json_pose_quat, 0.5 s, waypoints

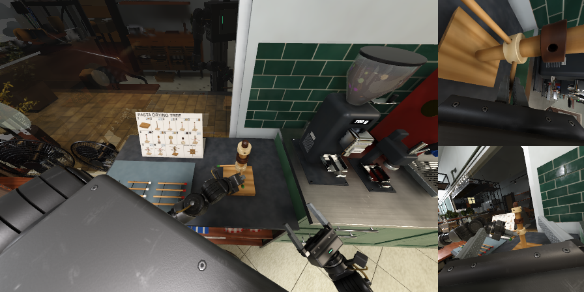R 372 -130 1092, 48 84 24, 87 -50 0, 110. L 484 107 972, 79 -30 -53, 29 -58 76, 9. Base. Camera 119 37 1610, 58 31 -75, 47 -88 0
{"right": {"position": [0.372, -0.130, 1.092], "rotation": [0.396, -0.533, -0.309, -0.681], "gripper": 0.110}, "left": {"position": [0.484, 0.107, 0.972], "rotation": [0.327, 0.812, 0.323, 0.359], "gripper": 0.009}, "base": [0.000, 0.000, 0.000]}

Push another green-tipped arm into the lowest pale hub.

{"right": {"position": [0.373, -0.130, 1.092]}, "left": {"position": [0.486, 0.108, 0.972], "rotation": [0.329, 0.814, 0.320, 0.357], "gripper": 0.000}, "base": [0.000, 0.000, -0.001]}
